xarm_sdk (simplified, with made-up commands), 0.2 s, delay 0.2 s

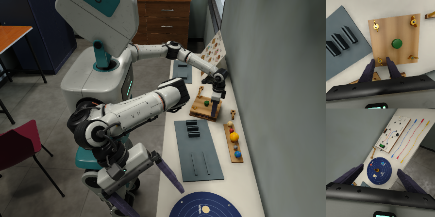R 312 -464 403, 55 -15 -82, -78 -42 -45, 128. L 568 284 58, 0 0 -100, 27 96 0, 43. Base. Camera 351 -745 986, -6 74 -67, 100 8 -1
right.set_servo_cartesian([311.6, -464.4, 402.9, -151.0, -20.6, -72.8])
right.set_gripper_position(850)
left.set_servo_cartesian([567.7, 284.3, 57.6, -179.9, 0.0, 164.4])
left.set_gripper_position(283)
base.move(0.0, 0.0, 0.0)

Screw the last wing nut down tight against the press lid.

right.set_servo_cartesian([311.6, -464.4, 402.8, -151.0, -20.6, -72.8])
left.set_servo_cartesian([567.9, 283.1, 58.8, -179.9, 0.1, 180.1])
